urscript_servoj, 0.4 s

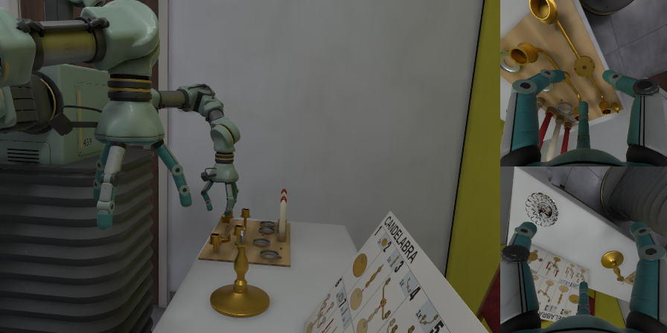R joints 101 72 -79 133 -120 129 107, 328 -328 309, 0 0 -100, 0 100 0, 142, tips 0 -82 147, 71 41 147, -71 41 147. L joints 103 63 -125 128 -123 80 -138, 360 312 121, 0 0 -100, -100 0 0, 65, tips 0 41 147, 35 -21 147, -35 -20 146. Torso joints 369. Base. Camera 551 -845 464, -9 98 -17, 99 10 4
servoj([1.7550, 1.2553, -1.3801, 2.3161, -2.0865, 2.2544, 1.8604]) # right
rq_move(0) # right
set_thumb([0.000, -0.082, 0.147]) # right
set_index([0.071, 0.041, 0.147]) # right
set_middle([-0.071, 0.041, 0.147]) # right
servoj([1.7939, 1.1065, -2.1871, 2.2416, -2.1549, 1.3999, -2.4027]) # left
rq_move(138) # left
set_thumb([0.000, 0.041, 0.147]) # left
set_index([0.035, -0.021, 0.147]) # left
set_middle([-0.035, -0.020, 0.146]) # left
set_torso([0.369])
set_base([0.000, 0.000, 0.0000])

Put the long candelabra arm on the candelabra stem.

servoj([1.7519, 1.2561, -1.3806, 2.3185, -2.0877, 2.2512, 1.8630]) # right
servoj([1.6949, 1.1011, -2.1988, 2.2028, -2.2227, 1.3312, -2.3602]) # left
rq_move(137) # left
set_thumb([0.000, 0.042, 0.146]) # left
set_index([0.035, -0.021, 0.146]) # left
set_middle([-0.035, -0.021, 0.146]) # left
set_torso([0.371])
set_base([0.000, 0.000, -0.0002])
